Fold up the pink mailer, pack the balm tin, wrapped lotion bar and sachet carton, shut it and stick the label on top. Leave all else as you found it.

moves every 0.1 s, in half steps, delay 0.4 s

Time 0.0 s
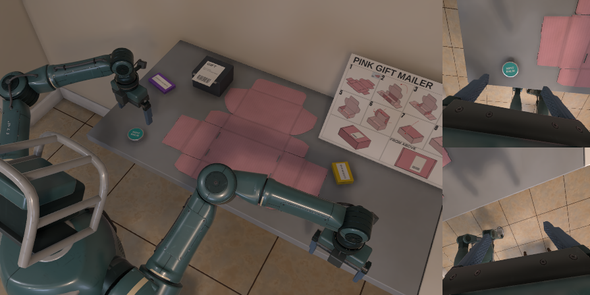C553 R570747345501600500579500439110e498690370 L432746472500600501579500439110e359703457

hold
R500496500 L500496500
R500484500e500484500 L500484500e500484500
R500466500e500466500 L500466500e500466500
R500452500e500454500 L500452500e500454500
R500446500e498452499 L500444500e501452498
R500450500e498454499 L500450500e501454498
R500456500e500458500 L500458500e500458500
R500460500e500458500 L500460500e500460500
R500458500e500458500 L500458500e500458500
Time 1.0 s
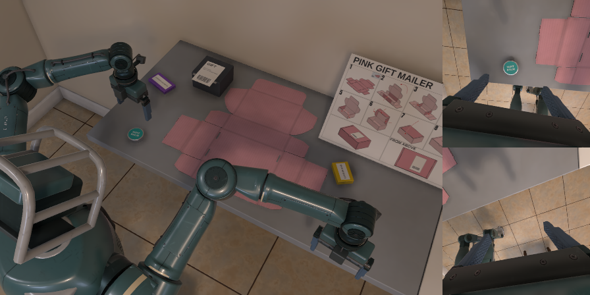C553 R570740345501600500579500439110e498682370 L432738472500600501579500439110e359695456

R500458500e500458500 L500458500e500458500
R500460500e500458500 L500460500e500458500
R500468500e502462501 L500468500e499462502
R500480500e501472503 L500482500e499472502
L500494500
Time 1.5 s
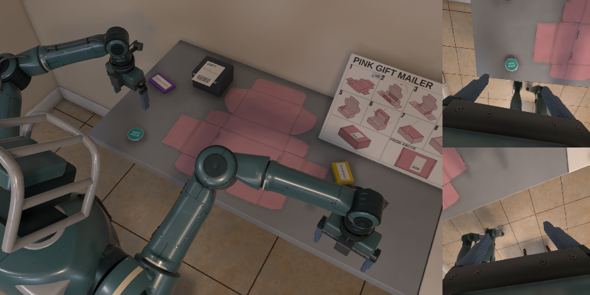C553 R570728345501600500579500439110e498670370 L432726472500600501579500439110e359683456

hold
hold
hold
hold
hold
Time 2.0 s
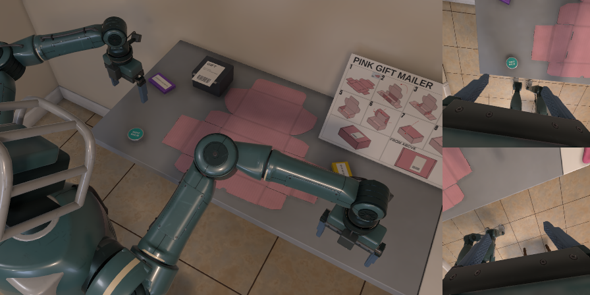C553 R570722345501600500579500439110e498665370 L432721472500600501579500439110e359678457

L505500499499502497500
L511502497500506496500
L516504496501508491500
L523504497501512487500
L529504501504518481500e493504500
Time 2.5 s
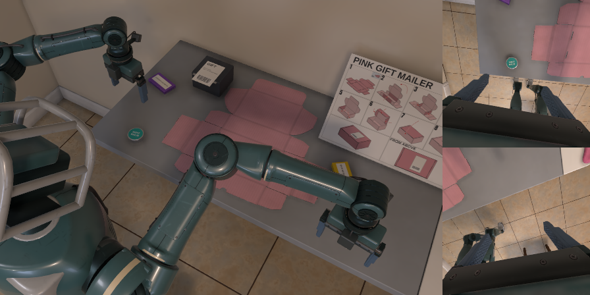C553 R570722345501600500579500439110e498665370 L432720472501600501579500439110e359678457

L536506505510524480500e496500500
L540506510513528478500e493502500
L546504513520534475500e490508501
L550502518524538472500e492512502
L556496520529544471500e492514502
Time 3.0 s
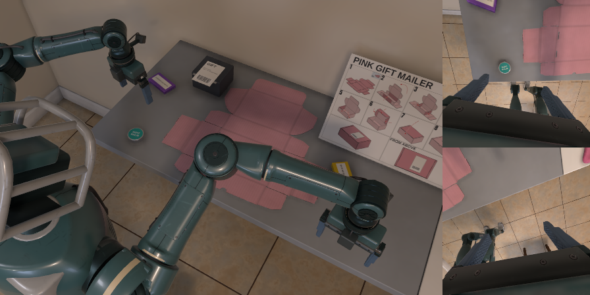C553 R570722345501600500579500439110e498665370 L439722472514599503570493428110e358679457

L561490518535548469500e487514502
L563484515541552466500e487514502
L564476510547554465500e483516501
L565466504552556464500e487516502
L565456497558560465500e487518502
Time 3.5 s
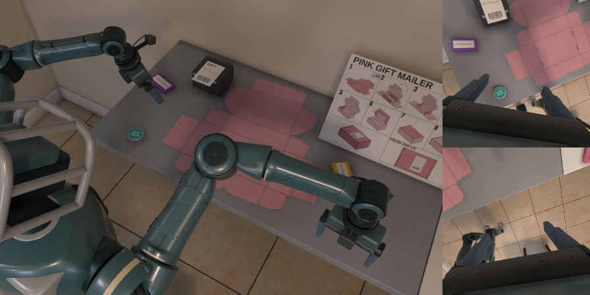C553 R570722345501600500579500439110e498665370 L452721476540590516538499407110e356682457

L562448486567560463500e486518501
L557440476572560462500e481518500
L549430462578560460500e484516500
L541422450584558457500
L530414439593556453500
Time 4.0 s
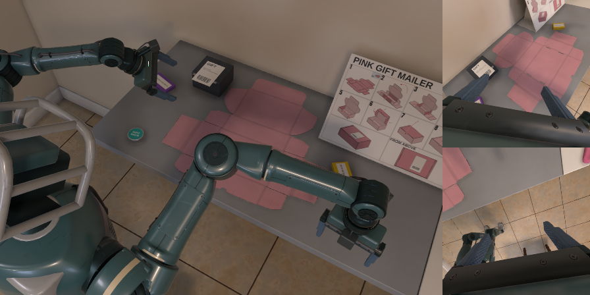C553 R570722345501600500579500439110e498665370 L469712477575562524494542410110e353686458

L519404425604552451500
L503400409614550447500
L487406390618548443500
L473418374618546440500
L462436370613544440500
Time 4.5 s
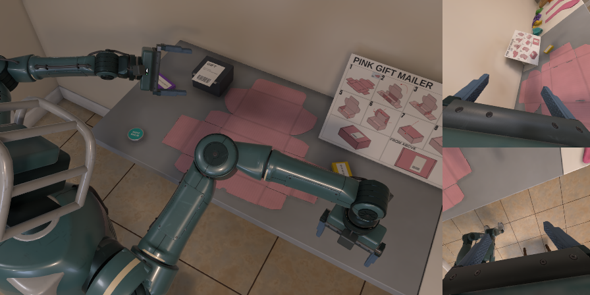C553 R570722345501600500579500439110e498665370 L479691463599513508489597476110e349690457

L456454376606542444500
L453476381599540452500
L450500389596538457500
L449524399593540462500
L446546414591540466500
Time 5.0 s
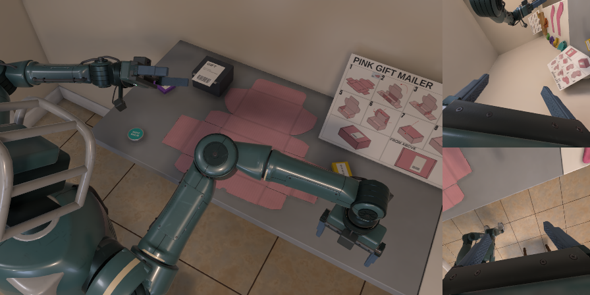C553 R570722345501600500579500439110e498665370 L472672431589479461543563564110e348693457

L446564430588540469500e509492501
L445576448586540473500e509496501
L449584469583540478500e509492501
L453586488580538483500e509490501
L458586508577536488500e509490501
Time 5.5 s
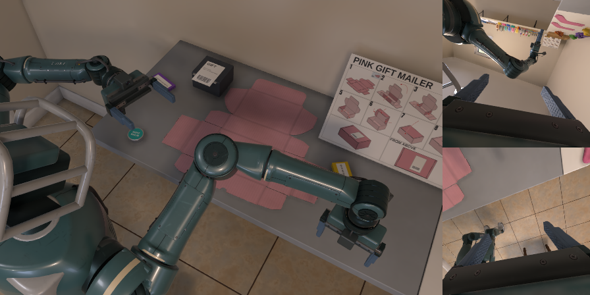C553 R570722345501600500579500439110e498665370 L458680407564504423576484562110e349689457

L462582524573532490500e504494500
L466574538570530493500e507494500
L469566547566528495500e507492500
L474556552561524499500e507490500
L476546556556520501500e503492499
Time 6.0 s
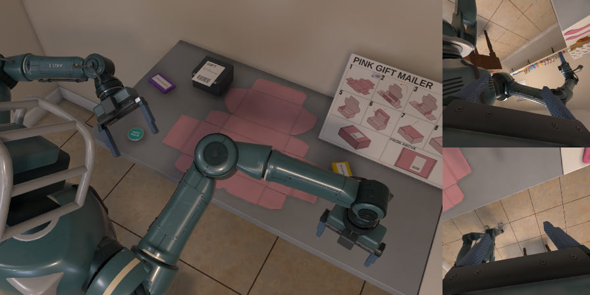C553 R570722345501600500579500439110e498665370 L447702405541552425584446508110e351687457

L479538558550518502500e503494499
L482530557545514503500e503494499
L485522552539512505500e504494500
L487514546535510504500e504496500
L490510540529508506500e504496500
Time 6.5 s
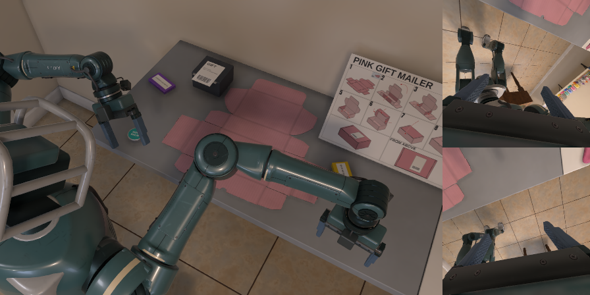C553 R570722345501600500579500439110e498665370 L439716419529585455580453462110e351686457

L491506534523506504500e504498500
L493504526517504503500
L494502517511502502500
L498502508506502501500
hold
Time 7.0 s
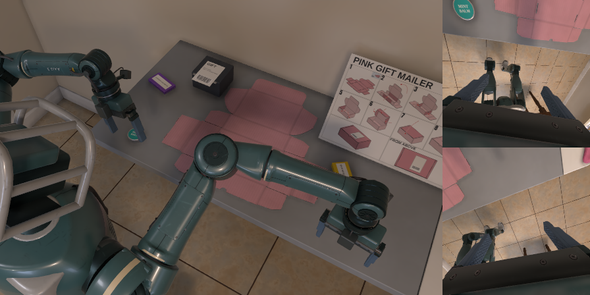C553 R570722345501600500579500439110e498665370 L436719430522595479577470444110e353685457

L500500500
hold
hold
hold
hold
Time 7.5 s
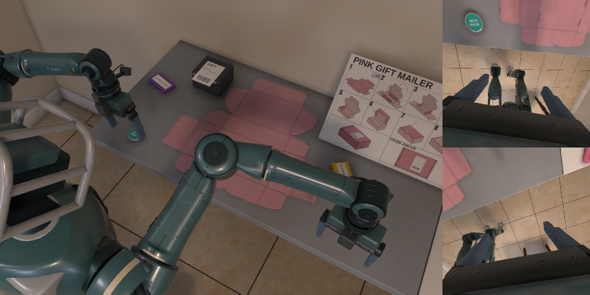C553 R570722345501600500579500439110e498665370 L435720433520597484577474441110e353685457

R501500498497496501500
R499500497497494501500
R499502495495492501500
R497502493492488502500
R498500492489484503500e502516508
R498500492489482503500
R498500492488480504500
R497500489485476505500e501520510
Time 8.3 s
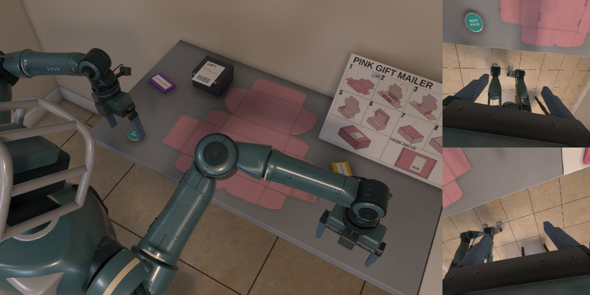C553 R570722345500600497582498443110e498665370 L435720433520597484577474442110e353685457

R496500488483474509500e502526513
R496500488482472510500e503526511
R496498488482470510500e500524512
R496496488478466513500e499530513
R496494488477464514500e499530513
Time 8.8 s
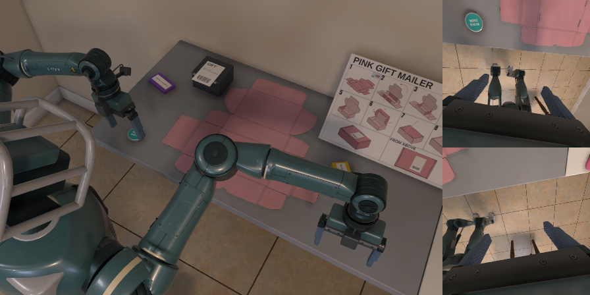C553 R569722342497599483592496462110e498670373 L435720433520597484577474442110e353685457

R494496487475462518500e499532513
R493494489474462520500e499534513
R492492490474460524500e496540514
R492490493473458526500e496540514
R491488495471458529500e495538513
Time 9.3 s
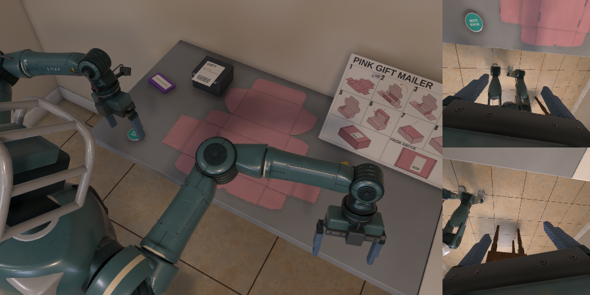C553 R568721339494594466599502488110e498678376 L435720433520597484577474442110e353684457

R492486498469458533500e495544513
R490484501468460537500e496546511
R491484504466460540500e491548511
R490482505464462544500e495550509
R489476507462464547500e493554508
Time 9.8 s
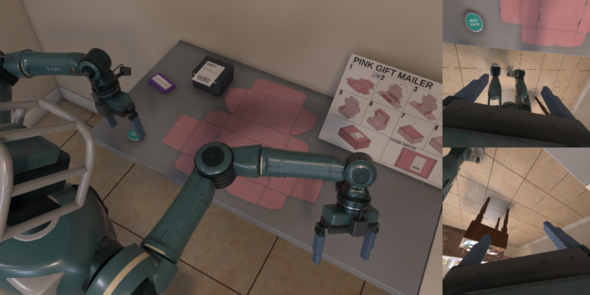C553 R566719337491580441594526521110e497688380 L435720433520597484577474442110e353685457

R488466504458470547500e495558504
R489450496452482541500e502562497
R492432481450498521500e518562485
R495418466452512499500e532556475
R490408462455518482500e537548469
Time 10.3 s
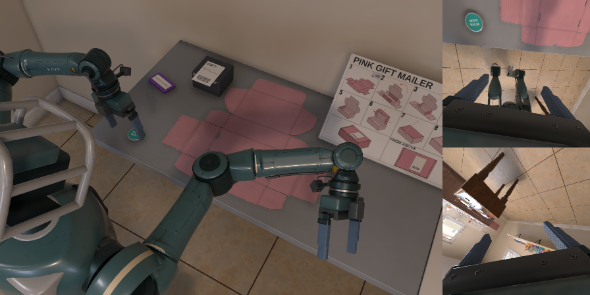C553 R563713338490553416565568534110e495701382 L435720433520597484577474442110e353684457

R486406468454520475500e539540465
R478406482450520470500e539540463
R472412497449520469500e537544457
R465418512449518469500e534544455
R462426528446516470500e533544452
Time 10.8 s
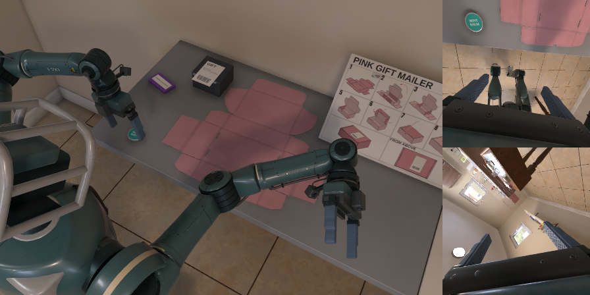C553 R561693332482512402561579499110e502715376 L435720433520597484577474442110e353685457

R457438544444516469500e529544448
R453454558440514468500e531542449
R454468566439510466500e528540442
R457484568440506464500e529536436
R464496564438500463500e533530429
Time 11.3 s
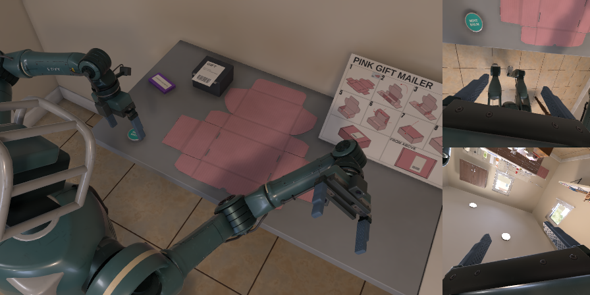C553 R552672335464475410576549457110e511726364 L435720433520597484577474442110e353685457

R474504559434494463500e534524425
R474510559426492460500e537514415
R455516567413500448500e542500406
R421528577402508427500e542484406
R401548580399510412500e537472419
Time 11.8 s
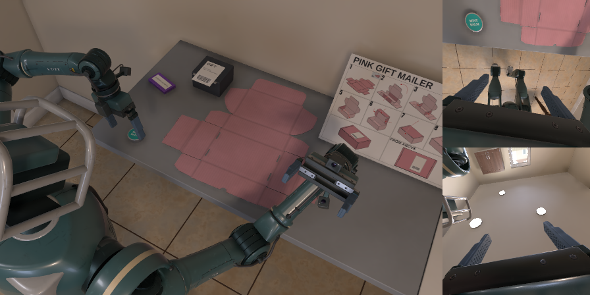C553 R541667352447447434580493441110e519734348 L435720433520597484577474442110e353685457

R397574574401510408500e531468430
R409600562405512410500e525468436
R430620547405516413500e520468440
R455636529406520416500e516468442
R479648511408526417500e513470440
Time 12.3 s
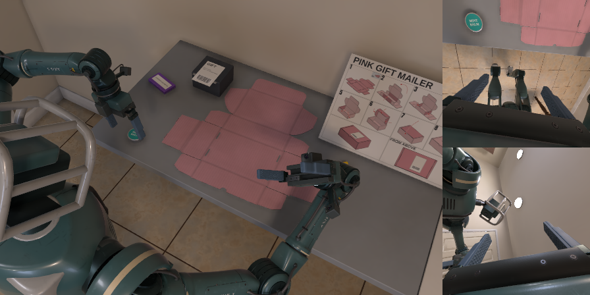C553 R524675370413454482549415479110e528731326 L435720433520597484577474442110e353685457

R504654493411530419500
R524652475416532422500
R540644456428530422500
R551628446453514418500e503462448
R545592452489480428500e503464464
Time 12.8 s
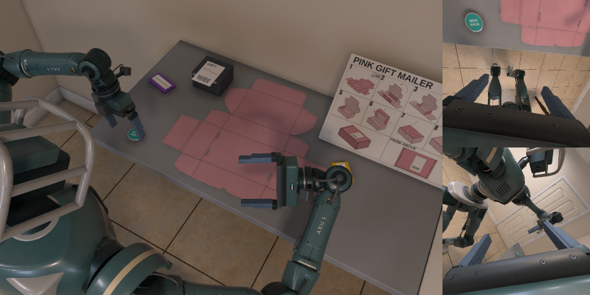C553 R511714378406533509479425563110e532723311 L435720433520597484577474442110e353685457

R524546475520448451500e504470486
R506514494535430472500e504476500
R497500505538426483500e504482505
R494496506536426487500e504482505
R493496508534426490500e505480508
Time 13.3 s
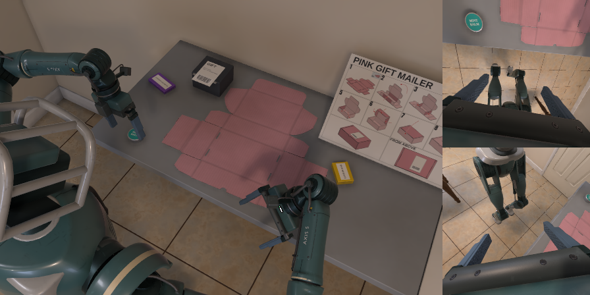C553 R521741367445583495444467576110e533715300 L435719433520597484577474441110e353684457

R494496506531426491500e504482509
R496498507528426491500e503484507
R495498504527428493500e502484504
R495496504525428494500e502486504
R496496502523430493500e502482504
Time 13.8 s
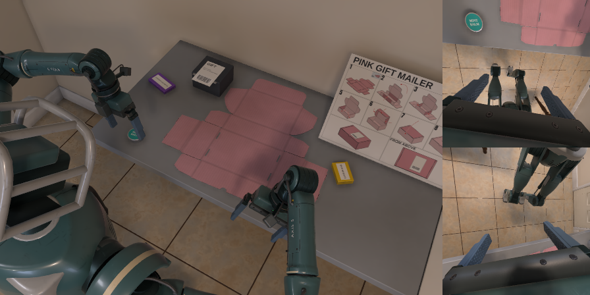C553 R520741368459591491410461520110e534710302 L435720433520597484577474442110e353685457

R498496503521430492500
R499496502519432492500e501484505
R496496502516434493500e501482505
R497498501513436494500e501482505
R499498502512436496500e501486503
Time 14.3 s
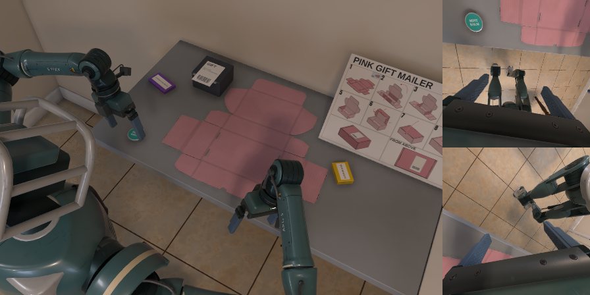C553 R519740370472595490417470453110e535706303 L435720433520597484577474442110e353685457

R499496502510438495500
R499496502510440495500e502482501
R498498499508442495500
R500496500506444494500e502486501
R500498500505446496500
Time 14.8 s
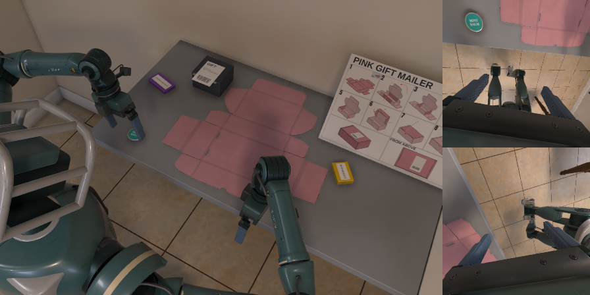C553 R519739370484598489457483412110e535702304 L435719433520597484577474442110e353684457

R500498500505448496500e500484500 Le498498499
R500498500502452497500
R500496500502454497500e499484502
R498498499502456497500
R498498499500458496500
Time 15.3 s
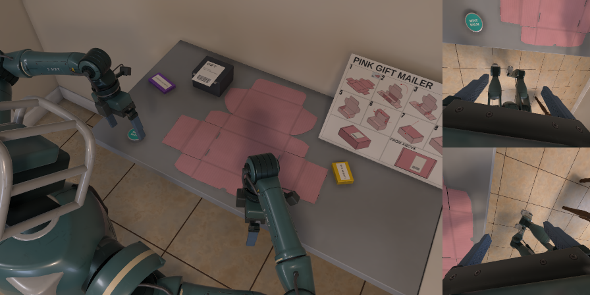C553 R518739370494599489505490401110e535699304 L435720433520597484577474442110e352684457

R500498500500462496500e500492500
R500498500500464496500
R501498498499466497500e499490497
R501498498499470497500
R500498500499472497500e499488497
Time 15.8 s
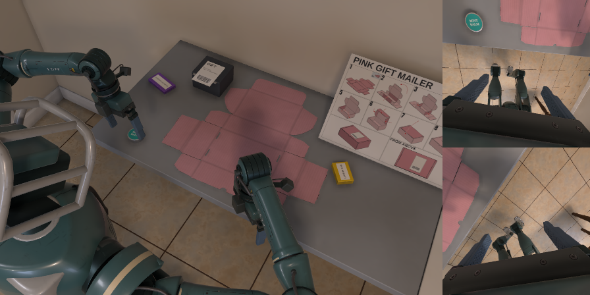C553 R518738370502599490544490411110e535696304 L435719433520597484577474442110e352684457

R500498500499476497500
R500498500498478499500
R500500500498480499500
R500500500499484497500
R501498498499486497500
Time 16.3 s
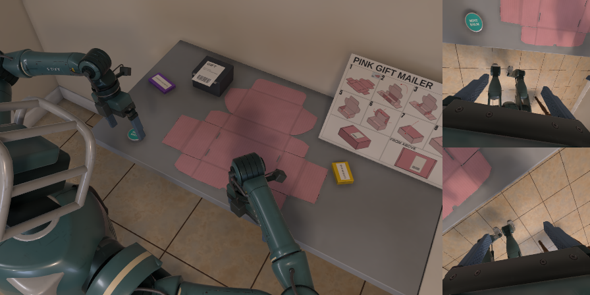C553 R518738370508599491567488426110e535694304 L435719433520597484577474442110e352684457

R501498498498488499500e499492497
R500500500500492500500
R500500500500496500500
hold
R500500500
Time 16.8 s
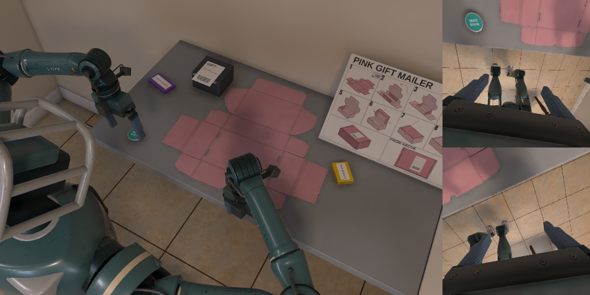C553 R518737370511599492577486438110e535693304 L435720433520597484577474442110e352684457

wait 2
B502498501
B507493506
B516486512
B524479518
B531473523
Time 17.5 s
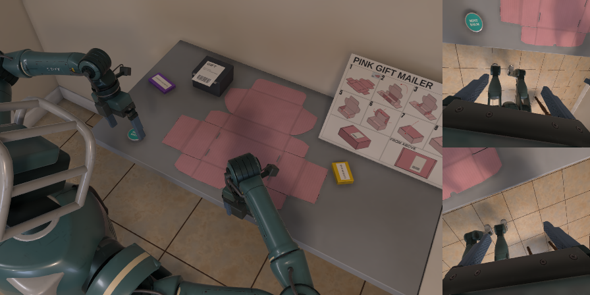C553 R518737370511599492579486440110e535693304 L435720433520597484577474442110e353684457

B536469527
B539467529
B539467529
R500500500 B537469528
B533472526
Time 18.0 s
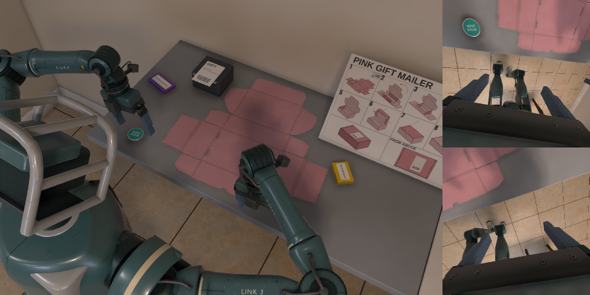C553 R530737379512599492582486445110e554693316 L444720437521597485580474446110e361684457

B527476521
B520482515
B512489509
hold
hold
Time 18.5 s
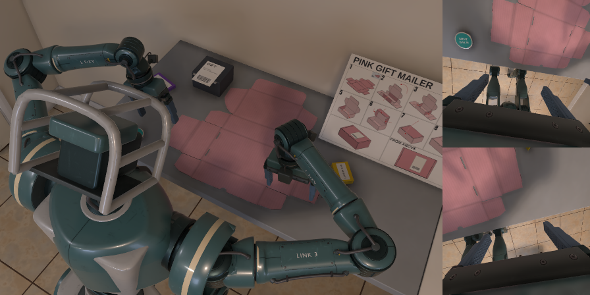C553 R550737398512599493587486453110e578693336 L458720447523597487585474454110e373684458

hold
hold
hold
hold
hold
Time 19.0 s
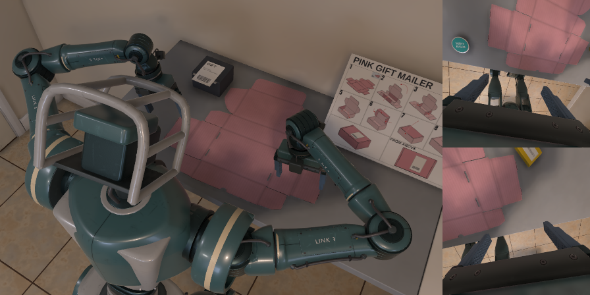C553 R554737402512599494588486455110e582693340 L461720449523597488586474456110e375684458

R500534504500500500460 L525532489500500500460
R498568511500500500460 L550566479500500500460
R499588513500500500460 L564584471500500500460
R498586515500500500460 L563582473500500500460
R497586510500500500460 L560580473500500500460
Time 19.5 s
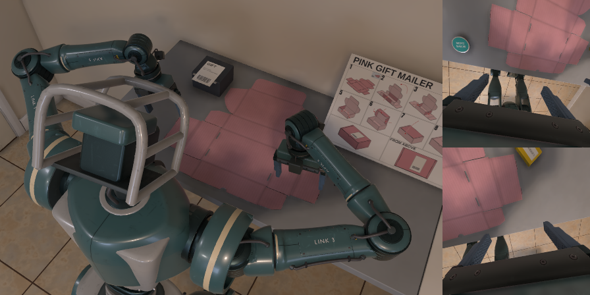C553 R554742402512599494588486455106e582693340 L464724447523597488586474456102e377685459

R500584504500500500460 L562580474500500500460e566526514
R502584501502500501460 L562582474501500498460e567524510
R500580500502500501460 L559582475501500498460
R500560500500500500460 L545588480501500498460
R500536500500500500460 L531594488500498500460
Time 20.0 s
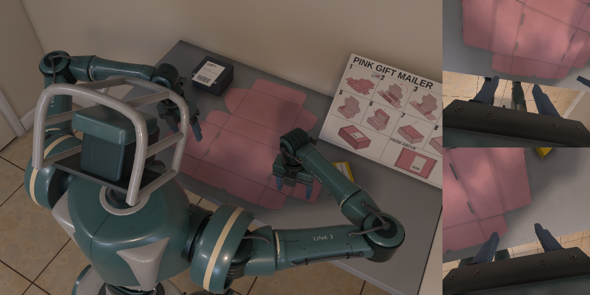C553 R554762405513599493588486455066e582701343 L479743441522597488586475456061e393692464

R500520500500500500461 L513588494500498500466
R500514500 L505574499
R502516497 L500554500
R505518496e500498504 L500536500
L502520501
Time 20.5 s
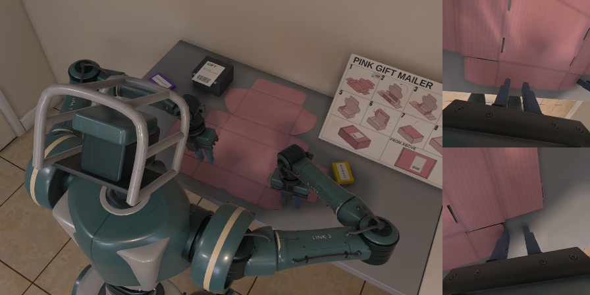C553 R554775405512599494588487455021e582706344 L490766437523597488586475457016e406702465

L502514501
L502510501
L502510501
L502512501
hold
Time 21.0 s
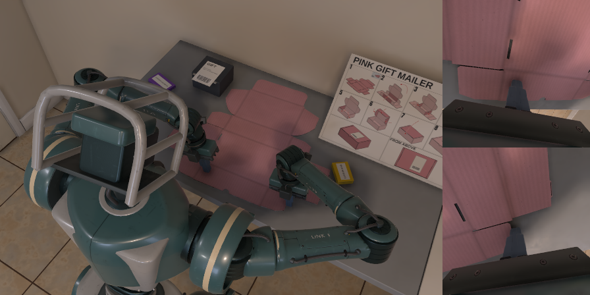C553 R553776405512599495589487455000e582706345 L490775437523597489586474456000e406707465

hold
R501510498
R495504501
R492494502498500499500
R492486502499498502500
R493476503504498509500
R495466504509498517500 L500512500
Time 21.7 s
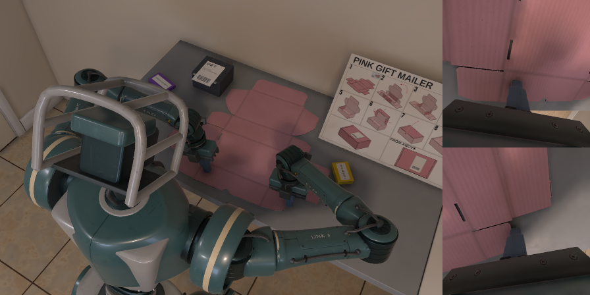C553 R553775405513599494588486455000e582706345 L490775437523597489586475456000e406708465

R489460507511500521500
R481460512510500522500
R468466518512500523500
R456474523513500524500
R443488529511500525500
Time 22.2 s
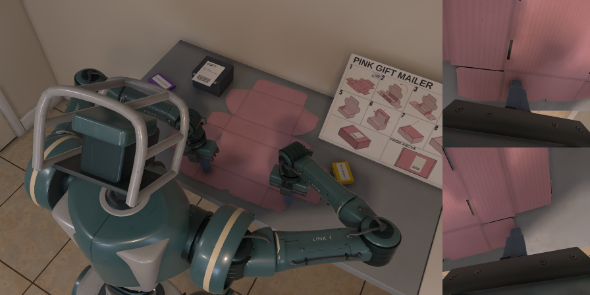C553 R550769406503600499590497456000e583704341 L490775437523597489586474456000e406708465

R436500534510500522500
R429514537509500517500
R430522535506500513500
R443536529e492512549
R462544521e491512542
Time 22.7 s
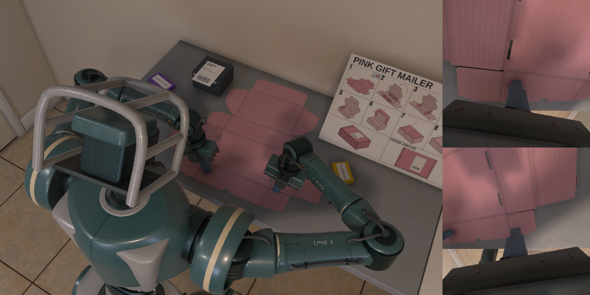C553 R538763412482598509588520457000e583704342 L490775437523597489586474456000e406708465

R481534512e494514522
R492520505e497510510
R499512502e499504502
R502508508
R518494541497500493500
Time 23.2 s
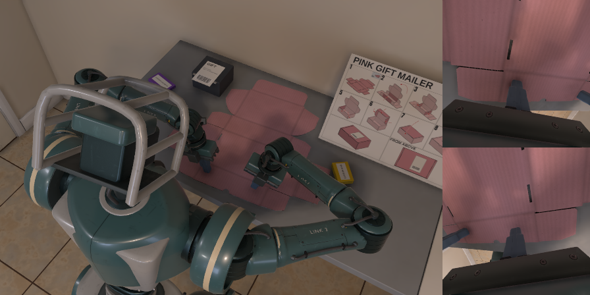C553 R525772419477597511587526457000e581708352 L490775437523597489586474456000e406707465

R534482572492500486500 L495506504501500503500
R534484572491500483500 L471484513506500513500
R526500550491500483500 L440462527512500526500
R512516523496500488500 L417462537516500531500
R505526508 L407482542517500534500
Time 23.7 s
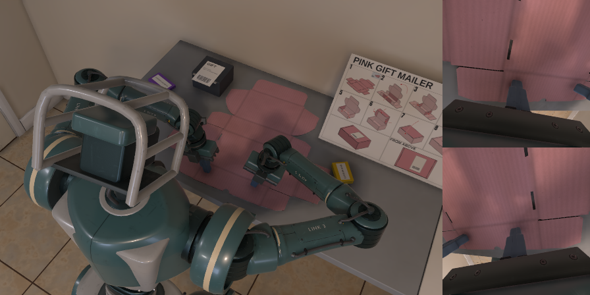C553 R528771426481598509588521457000e579708359 L490775437523597489586475456000e406707465

R500530500 L408508545517498534500e479472499
R500524500 L419524542515498533500
L449530527510500522500
L480530509
L499524502
